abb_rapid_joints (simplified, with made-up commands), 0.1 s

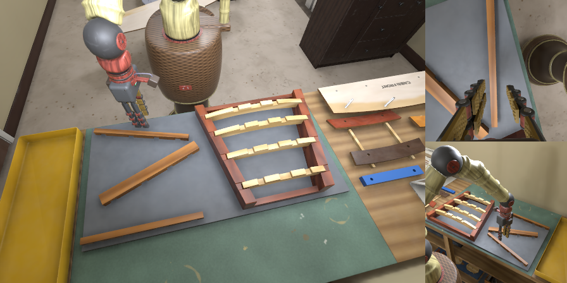R joints 14 5 32 102 1 41 80, 512 -113 125, 0 1 -100, -100 9 0, 39. Torso joints 246. Base. Camera 942 99 684, -51 2 -86, 4 100 1
MoveAbsJ [13.8,5.5,32.3,101.6,1.1,40.6,80.4], v10, fine, tool0;
g_MoveTo 38.6;
Set_torso [245.5];
Set_base [0.0,0.0,0.0];

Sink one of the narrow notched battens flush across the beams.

MoveAbsJ [15.7,7.4,32.6,100.1,0.4,40.0,79.7], v200, fine, tool0;
